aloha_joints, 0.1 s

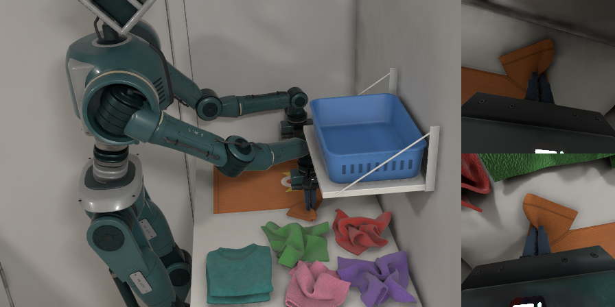R joints 55 -3 -71 40 -128 75 -45, 530 -14 775, 0 1 -100, -100 5 0, 4. L joints 39 6 7 49 0 -88 78, 550 314 775, -1 0 -100, 100 -5 -1, 4. Torso joints 468. Base. Camera 238 -1603 1845, 4 88 -48, 99 -8 -8
[0.674, 0.108, 0.125, 0.848, 0.004, -1.539, 1.354, 0.04, 0.956, -0.050, -1.242, 0.699, -2.227, 1.311, -0.791, 0.03, 0.468, 0.000, 0.000, 0.000]

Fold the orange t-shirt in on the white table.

[0.610, 0.101, 0.130, 1.004, 0.007, -1.621, 1.354, 0.05, 0.954, 0.014, -1.247, 0.859, -2.235, 1.371, -0.709, 0.00, 0.467, 0.000, 0.000, 0.000]
